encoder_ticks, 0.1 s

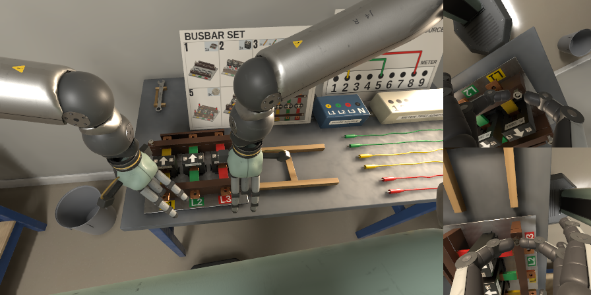R joints 111 26 -115 132 -65 4 19, 365 -99 72, -1 1 -100, -100 9 1, 7, tips 0 -13 129, 23 77 145, 0 11 131, -23 78 145. L joints 110 33 -116 133 -68 2 58, 377 142 68, 1 0 -100, 61 79 1, 19, tips 0 20 129, 23 -103 129, 0 -18 130, -23 -103 129. Torso joints 727. Base. Head -9 56. Camera 125 -10 592, 55 -9 -83, -16 -99 0
3311,2341,735,3554,1304,2090,2260,7,0,-13,129,23,77,145,0,11,131,-23,78,145,3298,2428,728,3562,1270,2069,2713,19,0,20,129,23,-103,129,0,-18,130,-23,-103,129,727,0,0,2048,1946,2684

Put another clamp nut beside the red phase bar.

3290,2349,752,3554,1285,2079,2597,0,0,-5,124,23,78,145,0,-3,122,-23,78,145,3296,2427,727,3561,1271,2066,2713,20,0,19,129,23,-102,129,0,-17,130,-23,-102,129,729,0,0,2048,1948,2684
